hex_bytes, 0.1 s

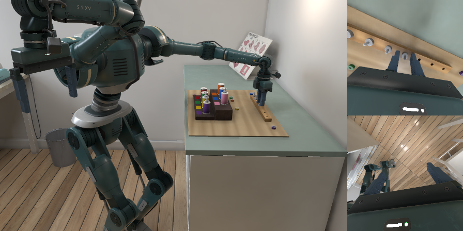R -284 229 621, 0 100 0, -59 0 -81, 110. L 440 525 1362, 0 100 0, 15 0 -99, 29. Base. Camera 568, 0 40 92, 100 0 0

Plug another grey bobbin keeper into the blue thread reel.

800800800800800800000802803812800800800E47800800800
